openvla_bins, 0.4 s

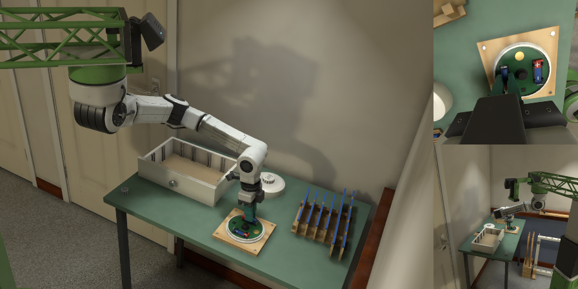R 118 252 1436, 4 88 47, -49 43 -76, 12. Base. Camera 1826, 6 -85 -52

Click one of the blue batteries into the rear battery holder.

128 134 131 128 128 128 0 128 128 128
